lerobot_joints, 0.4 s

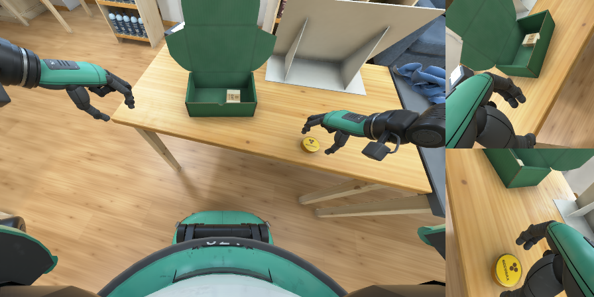R joints 50 104 -61 135 75 -28 9, 401 -295 56, 0 0 -100, 86 52 0, 73, tips 15 3 125, 24 91 126, 7 91 125, -10 40 66, -22 39 60. L joints 20 43 17 132 73 -99 -14, 424 262 170, 1 0 -100, -71 71 -1, 47, tips 14 -16 124, 24 -78 125, 7 -77 125, -10 -40 66, -21 -39 59. Torso joints 159. Base. Head 0 50. Camera 173 0 457, 44 0 -90, 0 -100 0
{"right_j1.pos": 49.8, "right_j2.pos": 104.1, "right_j3.pos": -60.9, "right_j4.pos": 134.6, "right_j5.pos": 75.0, "right_j6.pos": -28.1, "right_j7.pos": 9.0, "right_grip.pos": 77, "right_thumb_x.pos": 14.7, "right_thumb_y.pos": 2.7, "right_thumb_z.pos": 124.7, "right_index_x.pos": 24.0, "right_index_y.pos": 91.1, "right_index_z.pos": 125.7, "right_middle_x.pos": 6.6, "right_middle_y.pos": 91.4, "right_middle_z.pos": 125.3, "right_ring_x.pos": -10.0, "right_ring_y.pos": 39.9, "right_ring_z.pos": 65.8, "right_little_x.pos": -21.6, "right_little_y.pos": 38.7, "right_little_z.pos": 60.0, "left_j1.pos": 19.6, "left_j2.pos": 43.0, "left_j3.pos": 16.7, "left_j4.pos": 132.0, "left_j5.pos": 72.6, "left_j6.pos": -98.6, "left_j7.pos": -14.5, "left_grip.pos": 49, "left_thumb_x.pos": 14.5, "left_thumb_y.pos": -15.6, "left_thumb_z.pos": 124.2, "left_index_x.pos": 23.6, "left_index_y.pos": -77.5, "left_index_z.pos": 125.5, "left_middle_x.pos": 6.8, "left_middle_y.pos": -77.5, "left_middle_z.pos": 125.1, "left_ring_x.pos": -10.0, "left_ring_y.pos": -40.2, "left_ring_z.pos": 66.1, "left_little_x.pos": -21.3, "left_little_y.pos": -38.7, "left_little_z.pos": 59.3, "t1.pos": 159.1, "forward.pos": 0.0, "left.pos": 0.0, "turn_left.pos": 0.0, "pan.pos": -0.1, "tilt.pos": 50.0}

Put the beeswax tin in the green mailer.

{"right_j1.pos": 47.2, "right_j2.pos": 100.1, "right_j3.pos": -64.2, "right_j4.pos": 132.1, "right_j5.pos": 65.4, "right_j6.pos": -25.4, "right_j7.pos": 14.1, "right_grip.pos": 76, "right_thumb_x.pos": 14.8, "right_thumb_y.pos": 3.3, "right_thumb_z.pos": 124.7, "right_index_x.pos": 23.9, "right_index_y.pos": 90.5, "right_index_z.pos": 125.7, "right_middle_x.pos": 6.6, "right_middle_y.pos": 90.9, "right_middle_z.pos": 125.3, "right_ring_x.pos": -10.1, "right_ring_y.pos": 39.9, "right_ring_z.pos": 65.4, "right_little_x.pos": -21.4, "right_little_y.pos": 38.6, "right_little_z.pos": 60.0, "left_j1.pos": 19.6, "left_j2.pos": 43.0, "left_j3.pos": 16.7, "left_j4.pos": 132.0, "left_j5.pos": 72.6, "left_j6.pos": -98.6, "left_j7.pos": -14.5, "left_grip.pos": 49, "left_thumb_x.pos": 14.6, "left_thumb_y.pos": -15.5, "left_thumb_z.pos": 124.2, "left_index_x.pos": 23.6, "left_index_y.pos": -77.9, "left_index_z.pos": 125.5, "left_middle_x.pos": 6.7, "left_middle_y.pos": -77.5, "left_middle_z.pos": 125.0, "left_ring_x.pos": -10.1, "left_ring_y.pos": -40.3, "left_ring_z.pos": 66.5, "left_little_x.pos": -21.1, "left_little_y.pos": -38.7, "left_little_z.pos": 59.4, "t1.pos": 159.0, "forward.pos": -0.1, "left.pos": 0.1, "turn_left.pos": 0.0, "pan.pos": 0.0, "tilt.pos": 50.0}
